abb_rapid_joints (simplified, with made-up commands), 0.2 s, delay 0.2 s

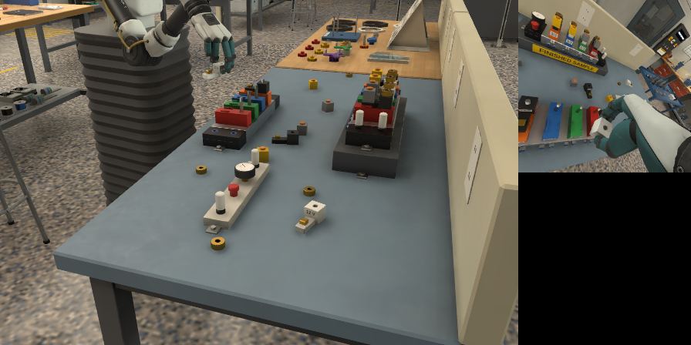R joints 41 15 95 3 -99 17, 578 -357 171, 0 0 -100, 93 -37 0, 24, tips 15 28 124, 23 67 125, 7 67 125, -10 43 56, -22 42 51. Torso joints 355. Base. Camera 1221 -1386 479, -41 79 -46, 89 46 -1
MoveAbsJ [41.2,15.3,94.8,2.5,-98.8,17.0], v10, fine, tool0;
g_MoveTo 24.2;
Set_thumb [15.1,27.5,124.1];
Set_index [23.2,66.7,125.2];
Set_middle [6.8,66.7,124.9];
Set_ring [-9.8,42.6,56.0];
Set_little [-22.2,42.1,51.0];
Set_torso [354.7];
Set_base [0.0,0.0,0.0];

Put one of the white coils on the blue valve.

MoveAbsJ [46.6,1.9,80.8,-26.2,-98.5,39.0], v600, fine, tool0;
g_MoveTo 9.5;
Set_thumb [17.1,54.5,115.1];
Set_index [22.3,52.7,121.2];
Set_middle [5.5,52.9,119.1];
Set_ring [-9.9,42.7,55.8];
Set_little [-21.6,41.3,50.6];
Set_base [0.1,-0.1,0.0];
